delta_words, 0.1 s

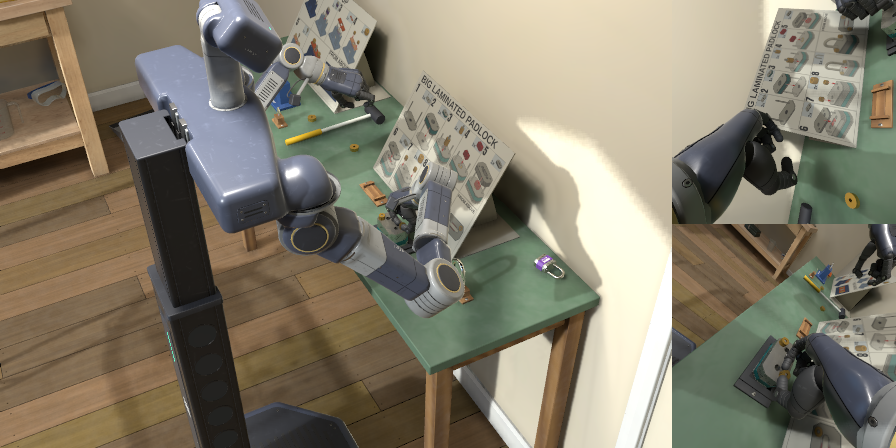R 94 1289 1512, 0 100 0, -51 0 86, 3, tips 18 34 106, 19 59 109, 6 45 70, -10 42 62, -22 40 56. L 6 1163 1858, 39 86 32, -89 25 39, 14, tips 17 -26 106, 17 -68 108, 7 -43 74, -10 -40 66, -22 -39 59. Base. Camera 1346, -3 64 77, 100 5 0

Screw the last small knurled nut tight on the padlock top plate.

R right 1 down 1 tipaway 0 open 1t500498500i498503499m500500500r500500500l500500500 L right 0 open 1t500500500i500500500m500499499r500500500l500500499 B500500500
